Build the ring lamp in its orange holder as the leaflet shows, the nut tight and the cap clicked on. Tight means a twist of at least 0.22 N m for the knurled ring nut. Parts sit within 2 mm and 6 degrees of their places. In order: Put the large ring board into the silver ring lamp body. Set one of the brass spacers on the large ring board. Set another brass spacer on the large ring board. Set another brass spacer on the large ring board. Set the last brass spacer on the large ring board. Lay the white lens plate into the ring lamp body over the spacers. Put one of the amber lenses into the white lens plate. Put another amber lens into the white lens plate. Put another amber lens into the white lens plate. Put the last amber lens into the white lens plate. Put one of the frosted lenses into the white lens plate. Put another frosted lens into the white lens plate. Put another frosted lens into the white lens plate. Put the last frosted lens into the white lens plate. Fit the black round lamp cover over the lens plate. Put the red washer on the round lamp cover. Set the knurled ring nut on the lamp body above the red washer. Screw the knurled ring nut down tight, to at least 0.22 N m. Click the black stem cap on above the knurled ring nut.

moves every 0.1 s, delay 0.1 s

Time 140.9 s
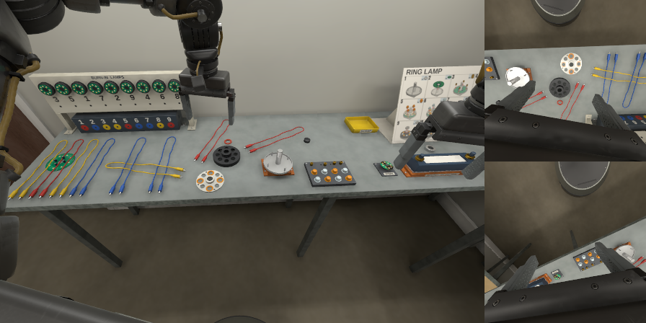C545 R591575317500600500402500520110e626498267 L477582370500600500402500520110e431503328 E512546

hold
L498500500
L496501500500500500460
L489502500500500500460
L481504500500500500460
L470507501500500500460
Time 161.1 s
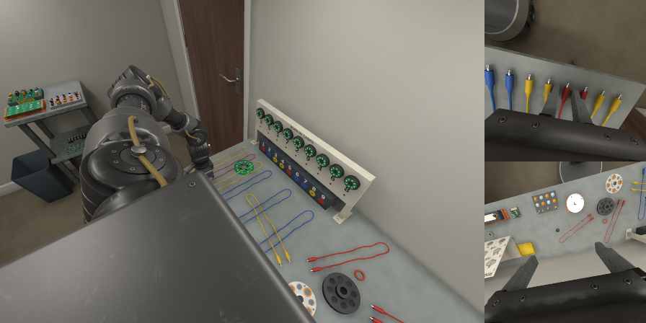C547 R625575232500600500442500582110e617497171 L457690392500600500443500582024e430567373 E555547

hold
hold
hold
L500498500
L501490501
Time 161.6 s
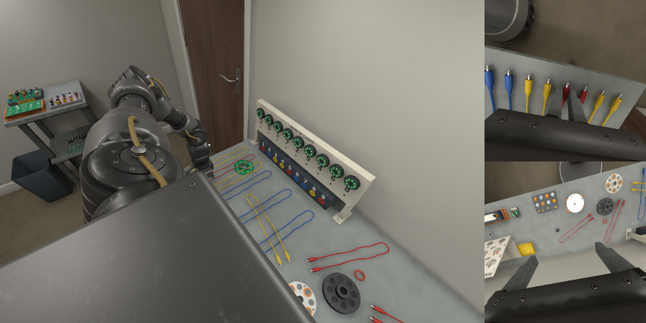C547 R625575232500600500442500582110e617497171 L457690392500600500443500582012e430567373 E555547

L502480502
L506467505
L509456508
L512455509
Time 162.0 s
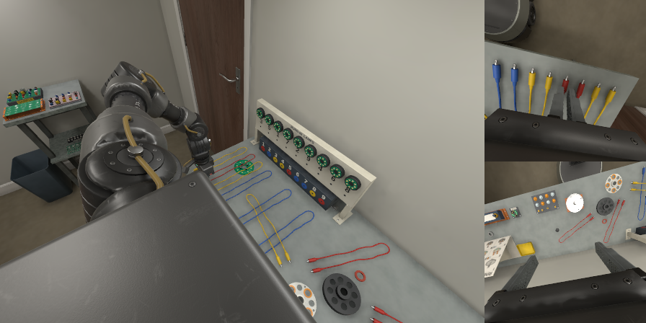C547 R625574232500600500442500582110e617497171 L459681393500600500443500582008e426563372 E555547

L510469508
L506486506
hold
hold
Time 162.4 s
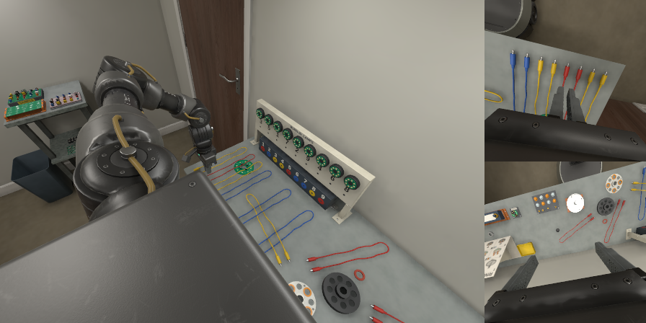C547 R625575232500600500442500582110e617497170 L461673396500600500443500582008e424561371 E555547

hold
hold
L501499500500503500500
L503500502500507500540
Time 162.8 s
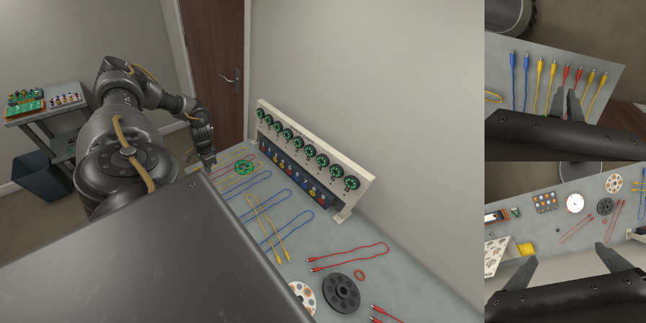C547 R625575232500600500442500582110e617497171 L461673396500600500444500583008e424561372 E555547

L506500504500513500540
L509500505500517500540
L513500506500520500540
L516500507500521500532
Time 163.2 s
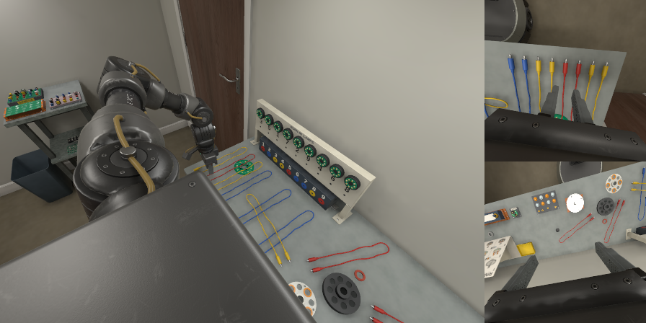C547 R625574232500600500442500582110e617497171 L464673397500600500462500592040e427561372 E555547

L519501509500521500500
L520502511500521500500
L521502512500521500500
L522503512501521500500
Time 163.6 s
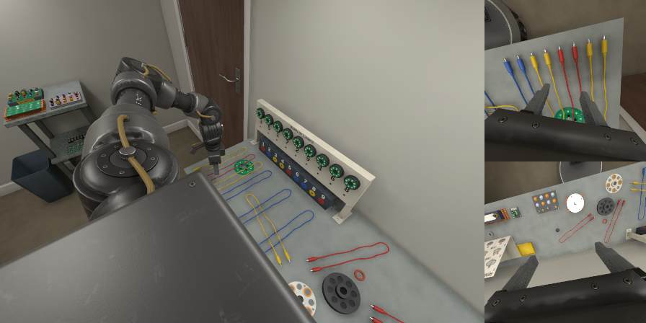C547 R625575232500600500442500582110e617497171 L472673402500600500489501599058e434563375 E555547

L522503511501521500500
L522504510500521500500
L521504511500521500500
L521505511500520500500e527501506
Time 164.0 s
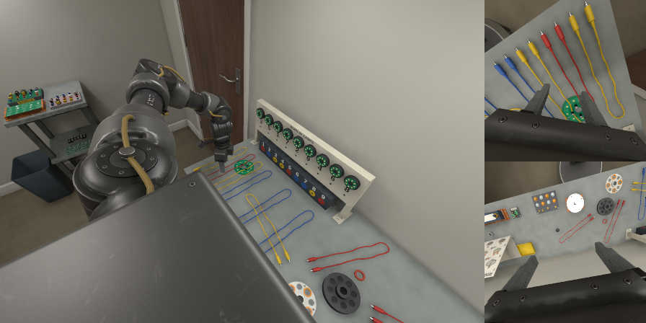C547 R625575232500600500442500582110e617497171 L480675406500600500518500598058e443565378 E555547

L521505511500521500500e527501505
L522505512500521500500
L522506511500521500500
L522506511501521500500
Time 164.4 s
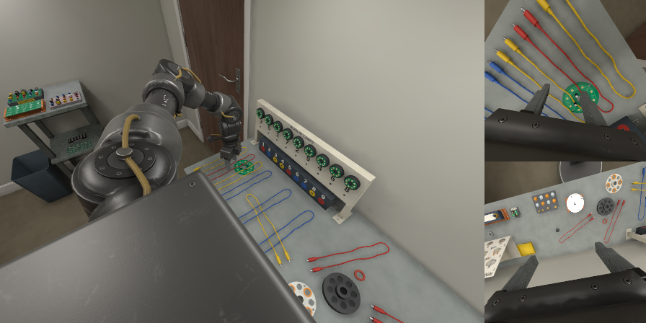C547 R625575232500600500442500582110e617497171 L489677410500600499544501590058e454566380 E555547

L521506511501521500500
L520506511500521500500
L519506510500520500500
L517507509500520500500
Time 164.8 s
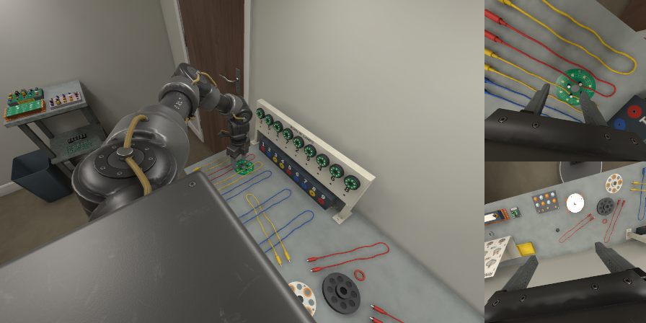C547 R625575232500600500442500582110e617497171 L497679415500600499568500574058e464569380 E555547

L513507507501520500500
L509507505500519500500
L506506503500514499500
L503506501500508499500
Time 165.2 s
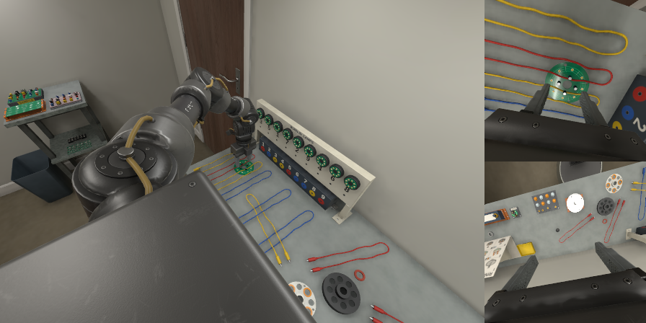C547 R625575232500600500442500582110e617497171 L501682417500600500584500555058e471571380 E555547

L501504500
hold
hold
hold
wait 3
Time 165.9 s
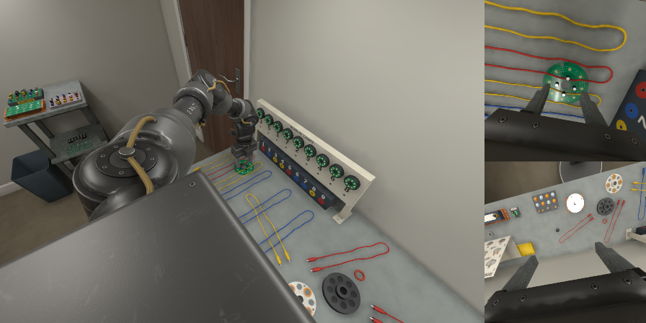C547 R625575232500600500442500582110e617497171 L501683417501600500585500553058e471572379 E555547

L500506501
L500513501
L500516501
L500513500
L500508500
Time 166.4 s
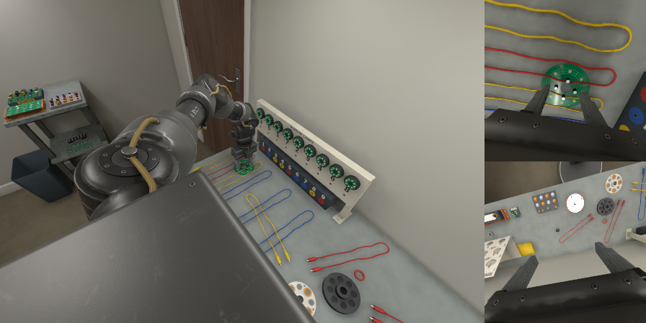C547 R625575232500600500442500582110e617497171 L501688417500600500585500553058e474576378 E555547

hold
hold
L500500499500500500483
L500500500
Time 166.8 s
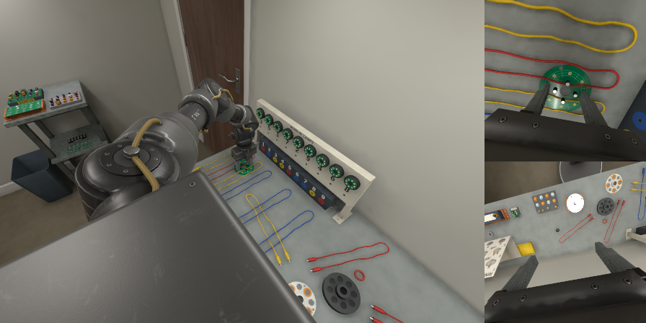C547 R625575232500600500442500582110e617497171 L501689417501600500585500553058e474577378 E555547

hold
hold
L500499500
L500496500
L500492500
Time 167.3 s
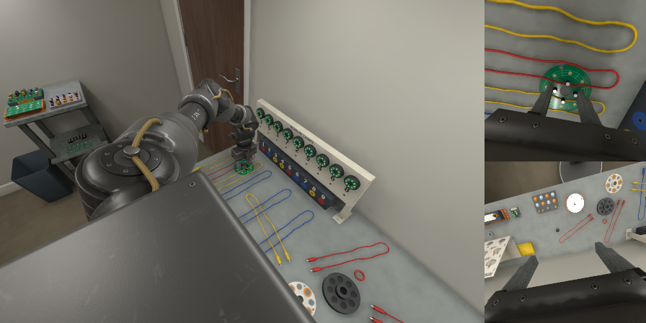C547 R625575232500600500442500582110e617497171 L501689417501600500585500553045e474577378 E555547

L500488500
L500485500
L500477500
L499473499
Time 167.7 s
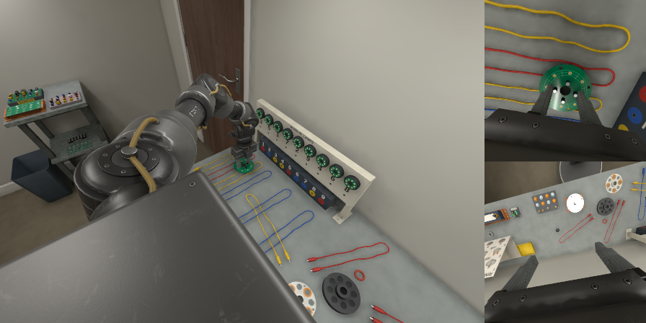C547 R625575232500600500442500582110e617497171 L501684417501600500585500553045e471572379 E555547

L500476500
L500485500
L500493500
hold
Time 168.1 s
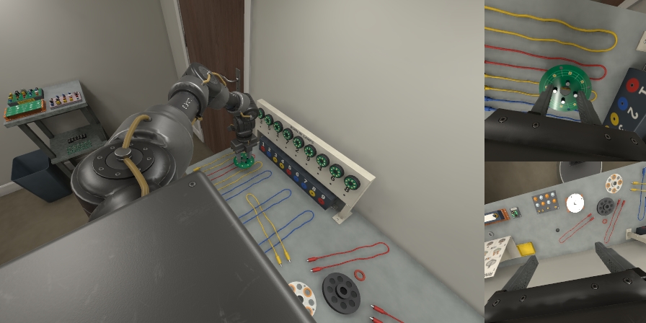C547 R625575232500600500442500582110e617497171 L501676417501600500585500553045e469567381 E555547

hold
hold
hold
R501501498500499500500 L501498498
R502502495e497497496 L503497496
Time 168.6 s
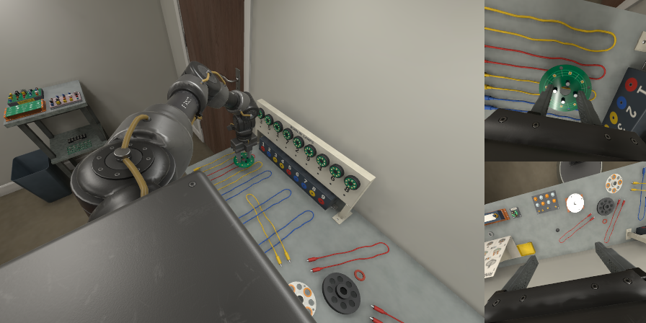C547 R625575232500600500442500581110e617497171 L501676417501600500585500553045e468567380 E555547

R505505489500497500500e495496491 L507495491
R507507484500496500500e497499486 L511495485
R509511478500495500500e501506481 L517494476
R511514475500495500500e503510478 L523494468
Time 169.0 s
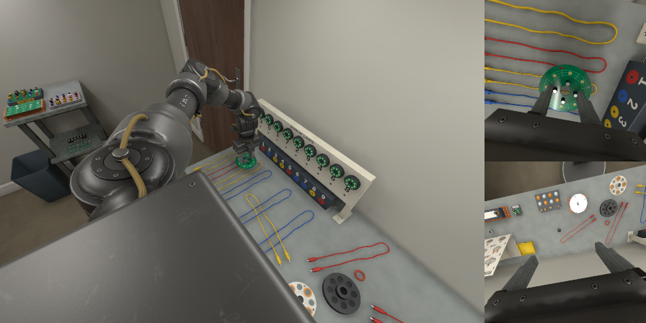C547 R628577226500600500438500579110e617497166 L505674412501600500585500553045e468565381 E555547

R512517473500494500500 L530494460
R512517475500494500500 L534494455
R510517480500495500500 L536495453
R507516486500496500500 L537495451
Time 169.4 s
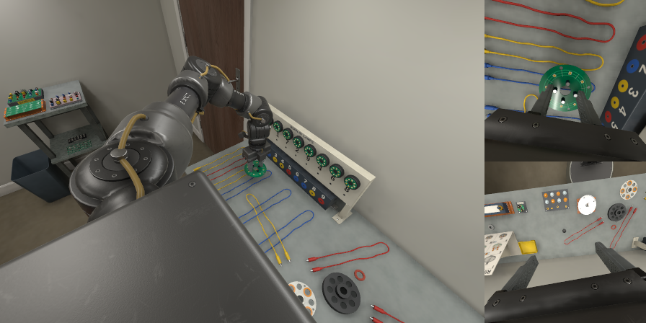C547 R632584217500600500432500574110e618503158 L517672396501600500585499553045e471564381 E555547

R503514493 L537495451
R501510497 L537495451
R500506499 L537495451e534500495
L537495451
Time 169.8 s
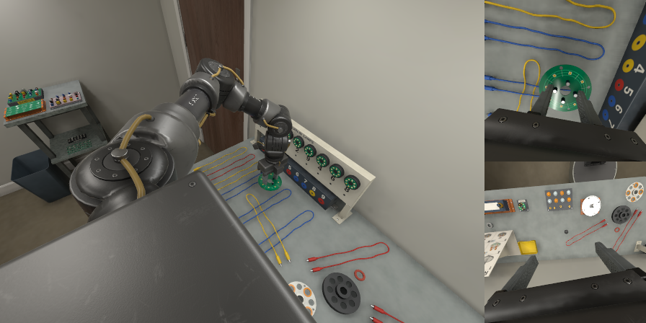C547 R633588215500600500431500572110e619505156 L532670377501600500585499553045e482565379 E555547

L537495451
R500499500 L536495451
L536496451
L537496451
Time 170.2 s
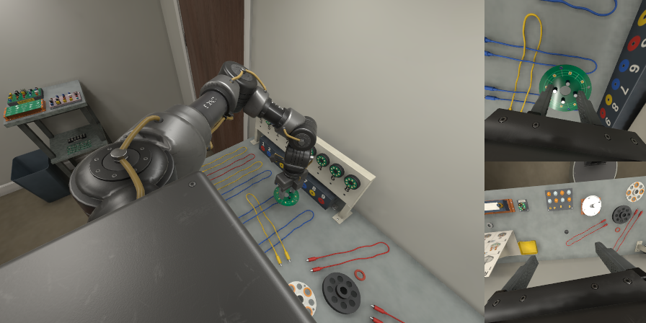C547 R633588215500600500431500572110e619505156 L546668358501600500585499553045e497566376 E555547

L537497451e547503479
L537496451500499500500e547503476
L537496451e547502473
L537497451e544504471
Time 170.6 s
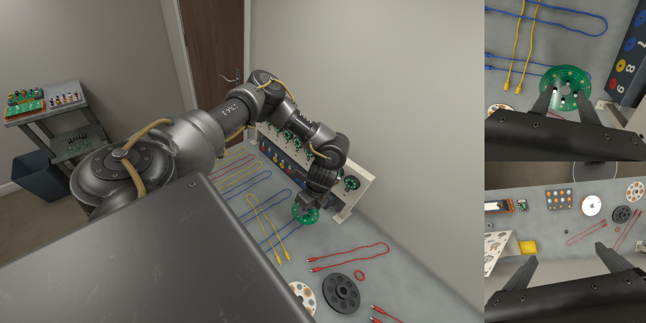C547 R633588215500600500431500572110e619505157 L560667339500600500584500554045e515568367 E555547

L537498451e545503467
L537498451
L536498451
L536498451
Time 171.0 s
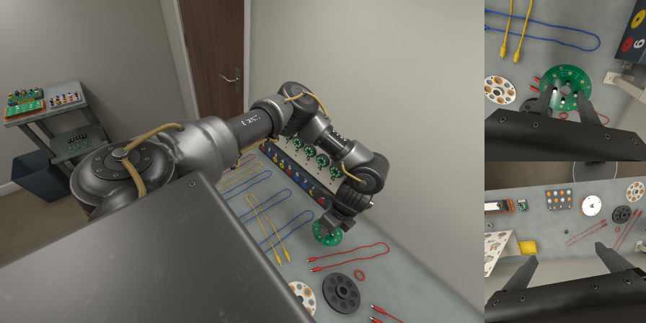C547 R633588215500600500431500572110e619505156 L575666320500600500584500554045e532570353 E555547

L536499451
L537500451
L537500451
L537500452
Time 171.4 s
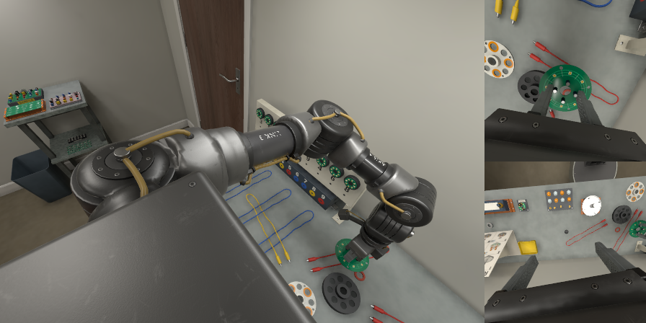C547 R633588215500600500431500572110e619505156 L589666302500600500584500554045e545572335 E555547

L535499454
L532500456e524500444
L527500463e518498450
L522500470
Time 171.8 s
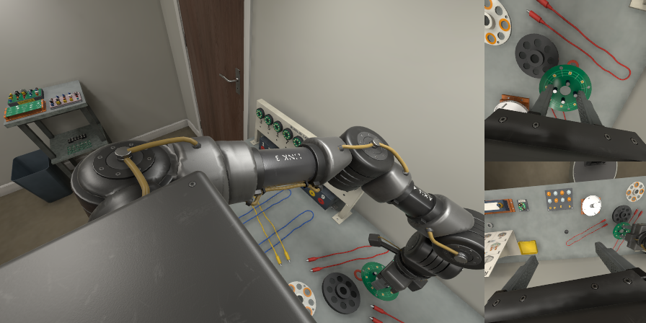C547 R633588215500600500431500572110e619506157 L602667285500600500584500554045e555573314 E555547

L516500480
L510500487
L505500494
hold
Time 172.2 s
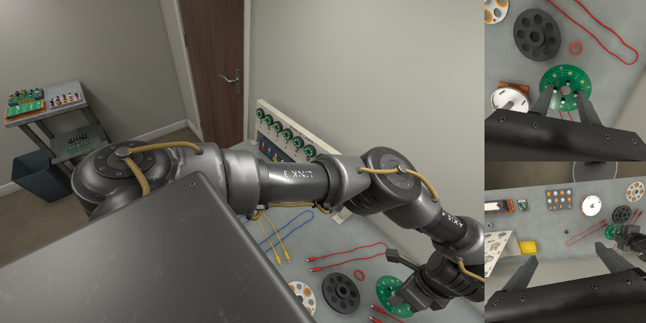C547 R633588215500600500431500572110e620506157 L606667279500600500584500554045e557573305 E555547

L500500500500499500500
hold
hold
B500500502
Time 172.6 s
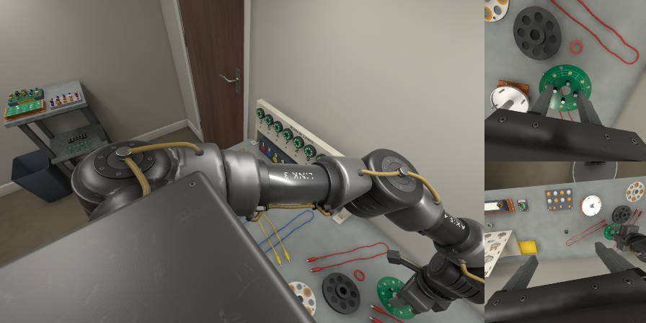C547 R633588215500600500431500572110e620506157 L607667279500600500584500554045e557573304 E555547

B500500507
B500500516
B500500525
L500500502 B500500533
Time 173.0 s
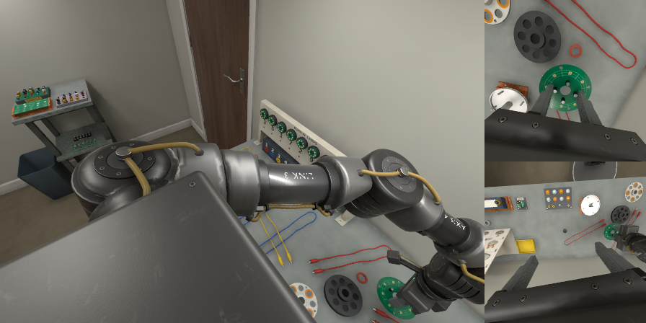C547 R633589215500600500431500572110e619506155 L606667279500600500584500554045e558573304 E555547

R499499503 B500500541
L499499502 B500500549
B500500556
R500500501 B499500561
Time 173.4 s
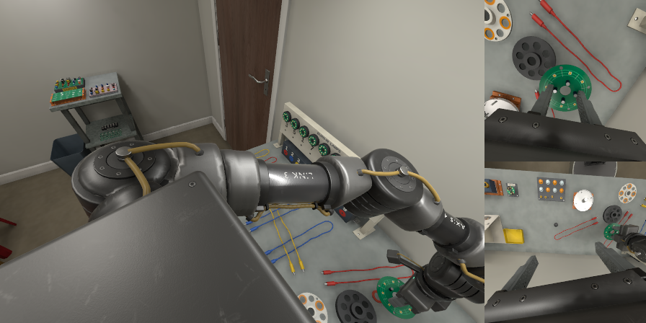C547 R633588216500600500431500572110e619505157 L606667279500600500584500554045e557573305 E555547

B499500567
R499500501 L499500501 B499500573
B500500577
R499500502500499500500 B500500580
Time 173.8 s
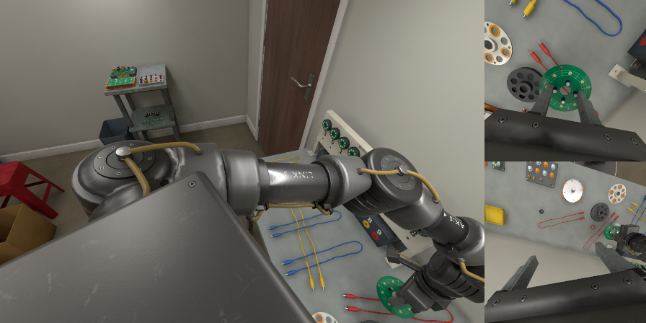C547 R633589216500600500431500572110e620506157 L606667279500600500584500554045e557573305 E555547

B499500583
B499500585
B499500588
B499500588
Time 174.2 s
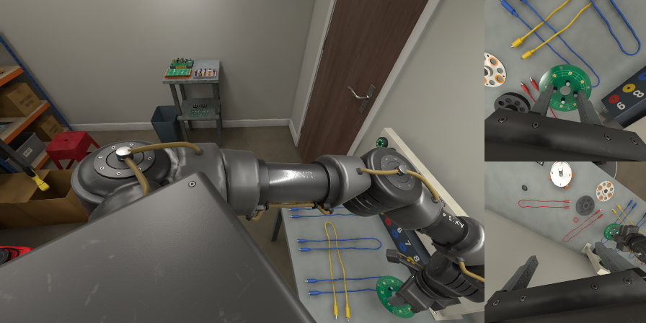C547 R633589216499600500430500572110e620506157 L606667279500600500584500554045e557573305 E555547

B499500587
B499500586
B500500582
B499501580
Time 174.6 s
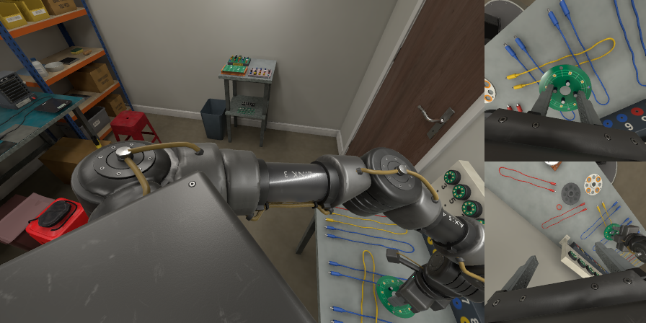C547 R633589216500600500430500572110e618506153 L606667279500600500584500554045e559573303 E555547

B499501575
R499499499 B499501572
B500501567
B499501559
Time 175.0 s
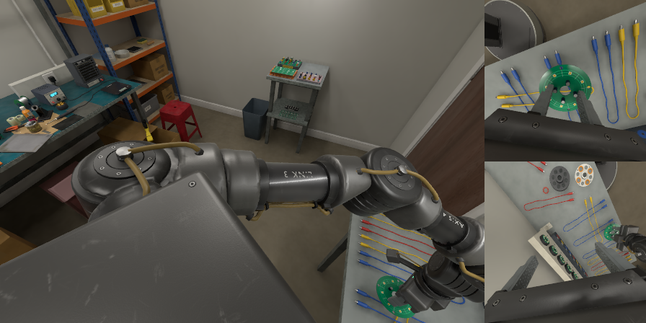C547 R633588216500600500430500572110e620505157 L606667279500600500584500554045e557573305 E555547

B499501552
R500500498 B499501546
L500499498 B500501538
B499501531
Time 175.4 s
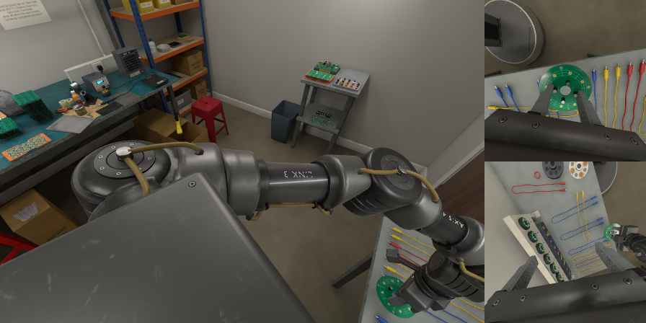C547 R633588216500600500430500572110e619506155 L607667279501600500584500554045e558573304 E555547

R500500499 B499501522
L500500499 B499501514
R499500498500501500500 L500500498 B499501505
B492501500
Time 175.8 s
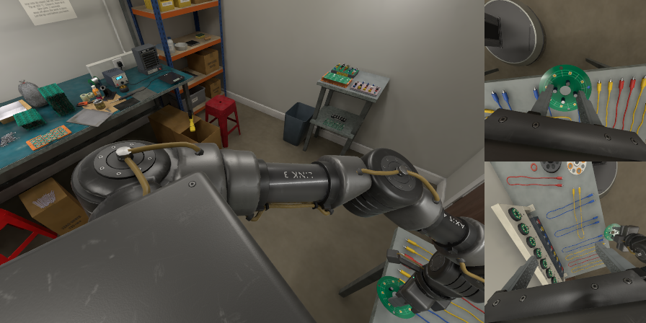C547 R633588215500600500431500572110e620506156 L607667279500600500584500554045e557573304 E555547

B479501499
B464501503
B451500510
B443499511
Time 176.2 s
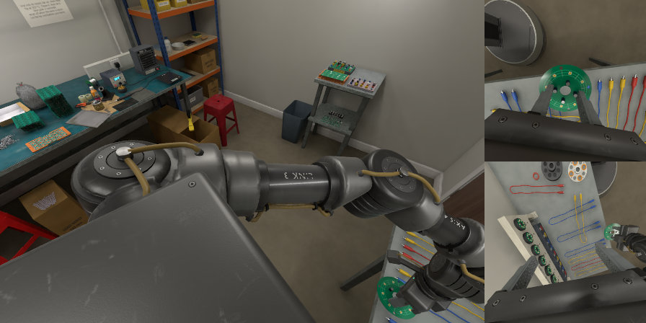C547 R633589215499600500431499572110e618506157 L606667279500600500584500554045e555573304 E555547

B438499510
R498498501 B437499507
B439498506
B446498505
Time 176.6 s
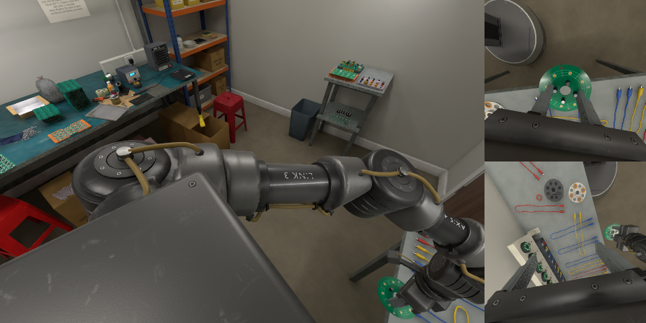C547 R633588215500600500431500572110e620506156 L607667279501600500584499554045e558573304 E555547

B455498504
B468498501
B483498501
B496498497
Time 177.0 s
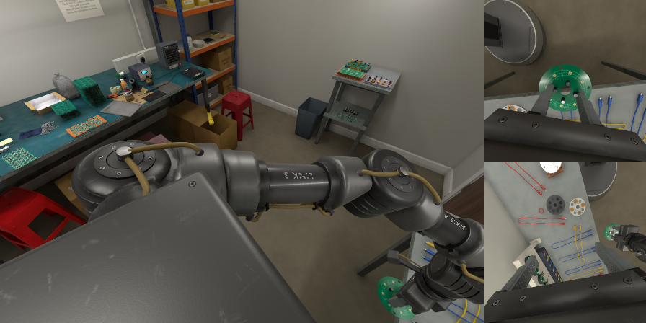C547 R633588215500600500431500572110e622506158 L607666279501600501584499554045e559573305 E555547

B501498490
B501498480
B500498471
R496498495 L497497496 B500498463
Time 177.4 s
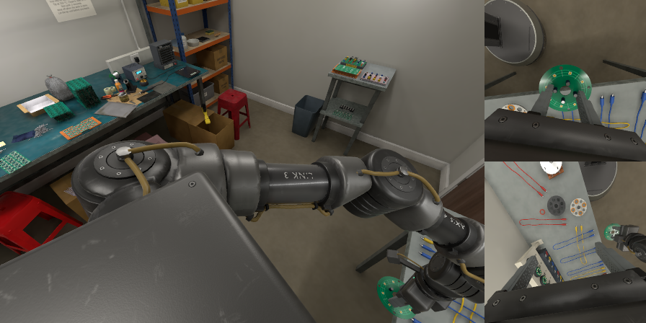C547 R633589215499600499431500572110e619506156 L606667278500600500584500555045e556573303 E555547

B500498455
L500499499 B500498448
R502501501 B500498442
B500498436
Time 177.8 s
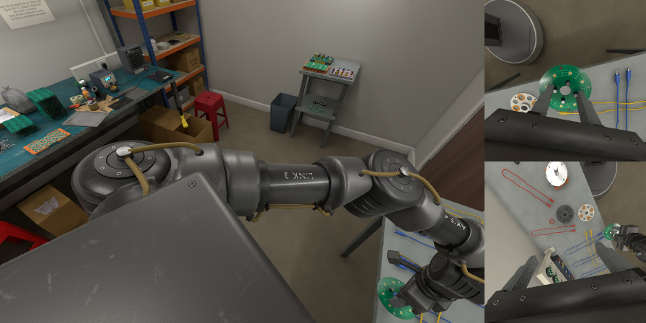C547 R633588215500600500431500572110e620506156 L607667278500600500584500554045e557573304 E555547

L500500499500501500500 B500498430
R498499497 B500498425
L499499498 B499498420
B499498418
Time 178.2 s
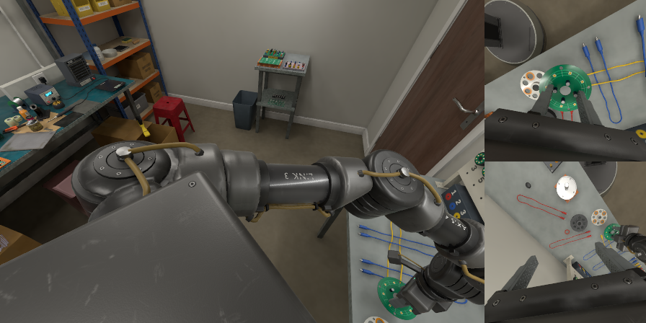C547 R633588215499600500431500572110e620506156 L607667278500600500584500554045e557573304 E555547

B499498415
B500498414
B500498414
B499498414
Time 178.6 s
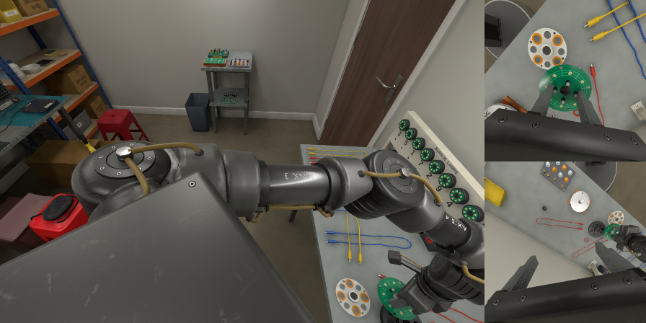C547 R633588215499600500431500572110e619506156 L607667278500600500584500554045e557573304 E555547

B499498416
B499498418
B499498421
B498498426
